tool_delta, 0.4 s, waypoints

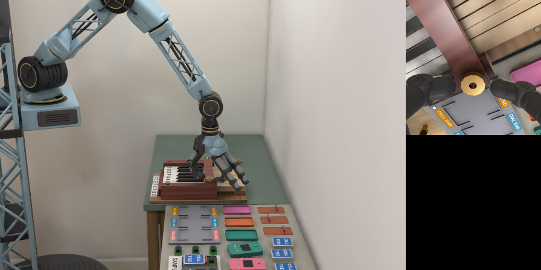R 26 751 1706, -1 100 0, 87 1 -49, 38, tips 0 -32 158, 30 124 157, 0 29 160, -30 125 157. Camera 833, 0 32 95, 100 0 0

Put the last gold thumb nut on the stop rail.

R522499470500500487490t500504500i500500500m500495500r500500500
